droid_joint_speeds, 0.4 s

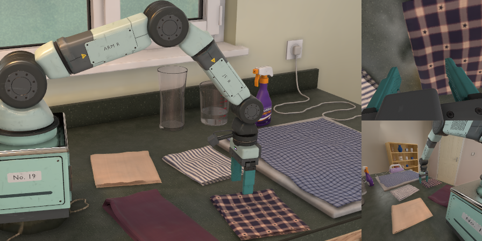R joints -2 65 2 77 -2 38 0, 572 -1 44, -1 0 -100, 7 -100 0, 75. Camera 72 -1424 767, 21 92 -34, 98 -22 2

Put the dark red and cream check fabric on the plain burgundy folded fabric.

[0.00, 0.04, 0.00, -0.03, 0.00, 0.00, 0.00, 0.20]
